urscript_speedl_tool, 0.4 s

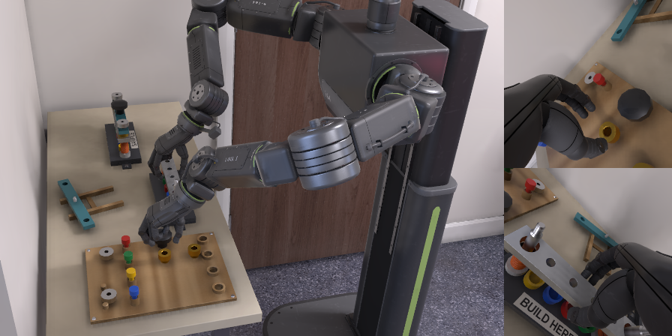R -158 786 1219, 0 100 0, -95 0 -32, 38, tips 13 14 105, 19 64 105, 5 64 105, -8 34 53, -18 33 48. L -146 797 985, 0 100 0, 99 0 11, 35, tips 12 -15 104, 20 -63 105, 5 -63 105, -8 -33 56, -18 -33 50. Base. Camera 856, 2 53 85, 100 -4 0

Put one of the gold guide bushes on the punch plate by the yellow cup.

speedl(in_tool([0.000, -0.001, -0.011, 0.00, 0.00, 0.00]), a=5) # right
rq_move(138) # right
set_thumb([0.000, 0.000, 0.000]) # right
set_index([0.000, 0.000, 0.000]) # right
set_middle([0.000, 0.000, 0.000]) # right
set_ring([0.000, -0.001, 0.003]) # right
set_little([0.001, 0.000, 0.003]) # right
speedl(in_tool([0.000, 0.001, 0.007, 0.00, 0.00, 0.00]), a=5) # left
rq_move(143) # left
set_thumb([0.000, 0.000, 0.000]) # left
set_index([0.000, 0.000, 0.000]) # left
set_middle([0.000, 0.000, 0.000]) # left
set_ring([0.000, 0.000, 0.000]) # left
set_little([0.000, 0.000, 0.000]) # left
set_base([0.000, 0.000, 0.000])
